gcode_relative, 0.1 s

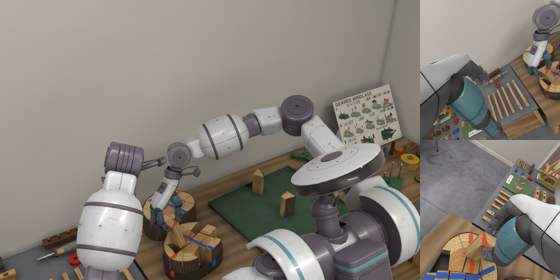R 599 255 225, -12 -17 -98, -13 98 -15, 26, tips 21 33 153, 30 79 155, 6 81 154. L 433 477 515, 0 0 -100, -100 0 0, 119, tips 21 14 152, 30 -130 154, 6 -130 154. Base. Camera -607 812 1368, 73 -44 -52, -52 -85 -1

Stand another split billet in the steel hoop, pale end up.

T1 G91 G1 X0.3 Y0.4 Z0.1 A0.0 B0.0 C0.0 S11.8
